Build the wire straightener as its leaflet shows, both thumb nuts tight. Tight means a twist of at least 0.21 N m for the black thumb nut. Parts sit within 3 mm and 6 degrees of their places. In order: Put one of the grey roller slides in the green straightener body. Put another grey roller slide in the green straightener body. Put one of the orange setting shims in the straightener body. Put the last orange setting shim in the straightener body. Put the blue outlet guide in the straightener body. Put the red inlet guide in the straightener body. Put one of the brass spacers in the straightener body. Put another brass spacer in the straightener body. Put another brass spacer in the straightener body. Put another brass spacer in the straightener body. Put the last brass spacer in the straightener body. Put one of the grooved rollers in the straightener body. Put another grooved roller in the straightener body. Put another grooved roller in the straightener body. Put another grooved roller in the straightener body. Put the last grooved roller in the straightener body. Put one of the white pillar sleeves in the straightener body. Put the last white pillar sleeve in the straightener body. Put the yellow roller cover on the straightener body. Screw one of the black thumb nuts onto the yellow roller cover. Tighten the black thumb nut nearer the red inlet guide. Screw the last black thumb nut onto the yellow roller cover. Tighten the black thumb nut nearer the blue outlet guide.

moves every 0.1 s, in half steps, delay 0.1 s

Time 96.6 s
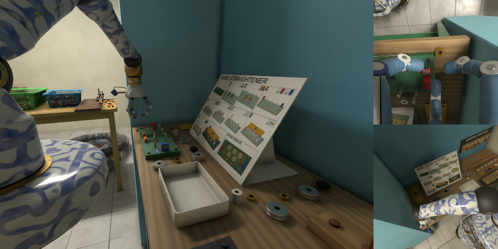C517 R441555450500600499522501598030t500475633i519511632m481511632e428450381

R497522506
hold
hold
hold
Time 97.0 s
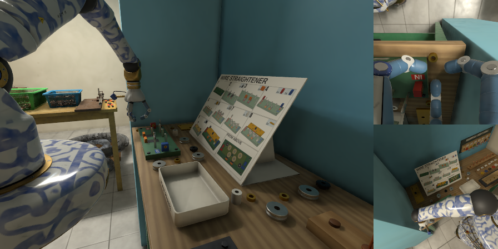C517 R440558451500600500519500598030t500477633i520512633m480511633e428452382

hold
hold
R503520496
R505540493
R505548495
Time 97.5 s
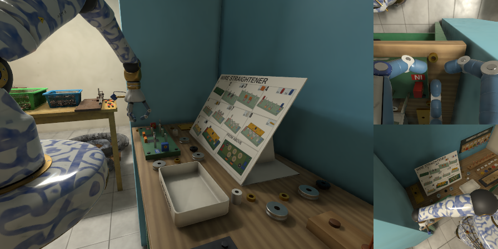C517 R441561450500600500519500598030t500477633i520512633m480511633e428454383

R503546494
R501540496
R500534498
R500520500
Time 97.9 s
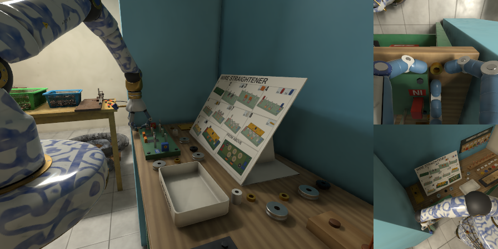C517 R441571449500600500519500598030t500477633i520512633m480512633e429458386

hold
Rt500504500i496497500m504498500
hold
Rm504498500
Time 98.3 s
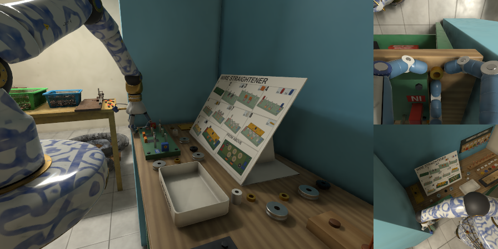C517 R441572449500600500519500598026t500479632i518510632m482510632e429458386

Rt500503501i496498501m504498501
Rm503498501
Rt500503501i496498501m504498501
Rt500501500i501501500m499501500
